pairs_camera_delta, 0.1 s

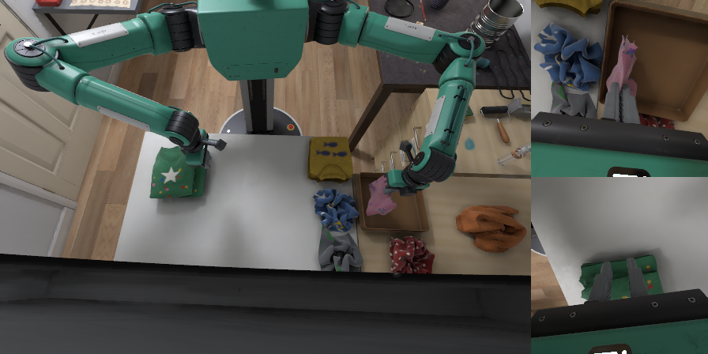R -198 -53 873, 11 37 92, -4 93 -37, 22. L 407 45 850, -11 36 93, 99 7 9, 3. Base. Camera 970, -1 -37 -93

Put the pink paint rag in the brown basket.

R: position x=+0 y=+0 z=+0 rotation rx=+0.0 ry=+0.1 rz=+0.0 | L: position x=-4 y=+6 z=+16 rotation rx=-0.1 ry=-5.4 rz=+1.8 grip=-1 | base forward=+0 left=+0 turn_left=+0.0
